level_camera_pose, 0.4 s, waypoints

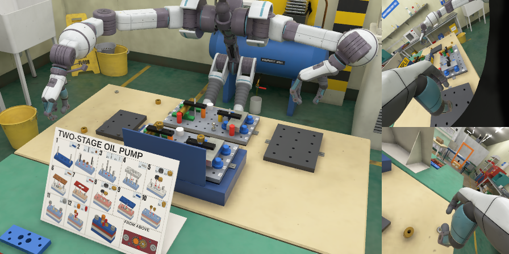R -550 788 1274, -1 100 -4, -36 -4 -93, 18, tips 24 32 133, 25 85 135, 9 54 92. L 443 680 1218, 1 100 0, 98 -1 -18, 40, tips 21 -28 153, 33 -88 155, 9 -88 155. Base. Camera 877, 0 55 83, 100 1 0
R363697569499600496464496407018t500500500i500500500m500500500 L611670555501600500598499482040t500500500i500500500m500500500 B500500500

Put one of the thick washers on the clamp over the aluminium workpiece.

R356713568498600495465495406018
